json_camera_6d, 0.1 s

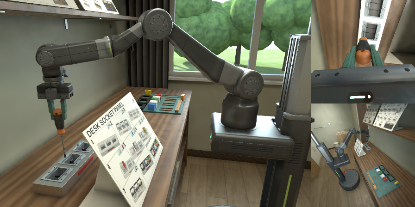R -359 46 862, 0 95 32, 100 0 1, 31. Base. Camera 541, 0 -95 -32
{"arm": {"position": [-0.359, 0.046, 0.862], "rotation": [-0.013, -0.317, 0.948, 1.000, 0.000, 0.013], "gripper": 0.031}, "base": [0.000, 0.000, 0.000]}

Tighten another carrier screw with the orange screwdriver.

{"arm": {"position": [-0.360, 0.048, 0.864], "rotation": [0.481, -0.279, 0.831, 0.877, 0.157, -0.455], "gripper": 0.021}, "base": [0.000, 0.000, 0.000]}
